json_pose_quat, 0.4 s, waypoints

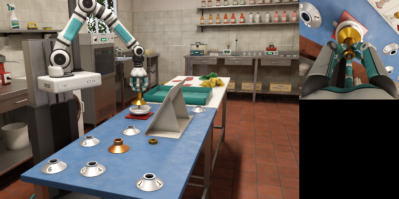R 313 400 180, 0 0 -100, 6 -100 0, 24, tips 0 -19 147, 19 -6 146, 12 17 146, -12 16 147, -19 -6 147. Base. Camera 1561 -839 543, -66 71 -24, 73 68 -2
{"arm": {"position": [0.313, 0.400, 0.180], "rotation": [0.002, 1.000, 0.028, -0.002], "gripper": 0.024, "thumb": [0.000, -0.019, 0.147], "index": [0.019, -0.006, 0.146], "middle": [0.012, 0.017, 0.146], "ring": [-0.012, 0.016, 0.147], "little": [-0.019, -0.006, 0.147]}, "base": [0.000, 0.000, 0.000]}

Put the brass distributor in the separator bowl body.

{"arm": {"position": [0.313, 0.399, 0.152], "rotation": [0.000, 1.000, 0.028, 0.001], "gripper": 0.009, "thumb": [0.000, -0.006, 0.140], "index": [0.001, 0.000, 0.136], "middle": [0.001, 0.002, 0.136], "ring": [0.000, 0.001, 0.136], "little": [0.000, -0.002, 0.137]}}
